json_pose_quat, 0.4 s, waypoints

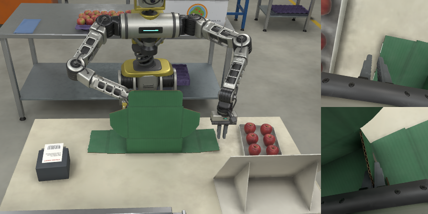R 500 -130 18, 37 -10 -92, -25 -97 0, 3. L 524 292 45, 10 0 -99, -7 -100 0, 14. Base. Camera 1730 -169 1062, -81 12 -57, 12 99 3
{"right": {"position": [0.500, -0.130, 0.018], "rotation": [0.024, 0.973, -0.124, 0.194], "gripper": 0.003}, "left": {"position": [0.524, 0.292, 0.045], "rotation": [0.000, 0.998, -0.036, 0.050], "gripper": 0.014}, "base": [0.000, 0.000, 0.000]}

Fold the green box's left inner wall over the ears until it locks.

{"right": {"position": [0.497, -0.131, 0.004], "rotation": [0.027, 0.972, -0.121, 0.201], "gripper": 0.000}, "left": {"position": [0.526, 0.301, 0.014], "rotation": [0.001, 0.998, -0.035, 0.050]}}
